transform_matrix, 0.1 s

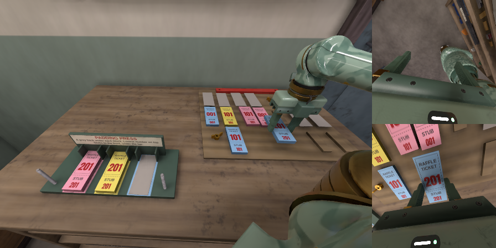R 281 -489 78, 0 -1 -100, -66 -76 1, 49. L 320 403 58, 0 0 -100, 0 -100 0, 110. Base. Head -37 41. Camera 199 -50 386, 60 -45 -66, -60 -80 0
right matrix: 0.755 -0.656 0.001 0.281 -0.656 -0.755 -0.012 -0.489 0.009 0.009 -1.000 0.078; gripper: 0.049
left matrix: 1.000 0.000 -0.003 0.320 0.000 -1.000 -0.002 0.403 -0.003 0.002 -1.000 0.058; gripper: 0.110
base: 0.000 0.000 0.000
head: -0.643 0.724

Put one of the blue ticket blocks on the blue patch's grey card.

right matrix: 0.755 -0.656 -0.003 0.303 -0.656 -0.755 -0.012 -0.472 0.006 0.011 -1.000 0.119; gripper: 0.043
left matrix: 1.000 0.000 -0.004 0.320 0.000 -1.000 -0.002 0.403 -0.004 0.002 -1.000 0.058
